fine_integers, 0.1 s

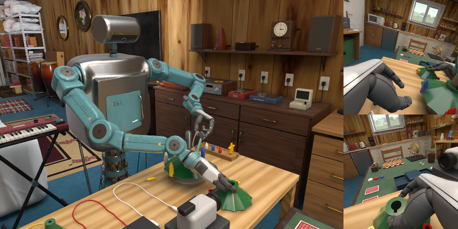R 742 -21 873, 45 63 -63, 81 -58 0, 28, tips 15 16 124, 17 73 125, 6 44 69. L 477 168 932, 31 -76 -57, -93 -38 0, 12, tips 15 -27 124, 15 -66 125, 6 -43 74. Base. Camera 1116 -676 1345, -67 68 -29, 72 70 -2
74161,-2093,87343,-22478,-11520,-10671,2762,1548,1577,12439,1660,7303,12536,600,4376,6911,47680,16751,93221,19961,-13445,10425,1224,1506,-2731,12409,1496,-6601,12495,647,-4308,7368,0,0,0

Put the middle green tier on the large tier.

74163,-2090,87405,-22478,-11544,-10698,1262,1731,4503,11742,1923,4455,11653,599,4375,6661,47669,16755,93226,19960,-13446,10427,1263,1522,-2761,12412,1530,-6529,12488,626,-4324,7370,0,0,1
